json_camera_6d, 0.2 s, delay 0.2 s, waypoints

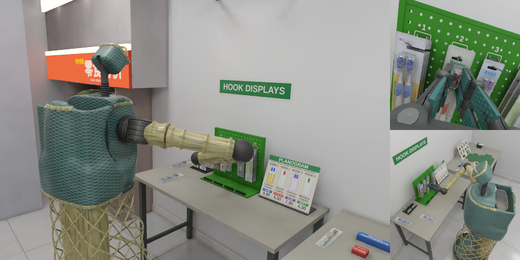R 185 146 1980, 73 -15 66, 68 18 -71, 15. Base. Camera 798, 2 -98 -21
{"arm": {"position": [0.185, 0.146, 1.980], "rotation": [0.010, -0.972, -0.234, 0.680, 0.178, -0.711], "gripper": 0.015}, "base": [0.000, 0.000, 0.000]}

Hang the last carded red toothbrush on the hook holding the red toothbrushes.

{"arm": {"position": [0.189, 0.145, 1.983], "rotation": [0.010, -0.972, -0.234, 0.680, 0.178, -0.712], "gripper": 0.013}, "base": [0.000, 0.000, 0.000]}
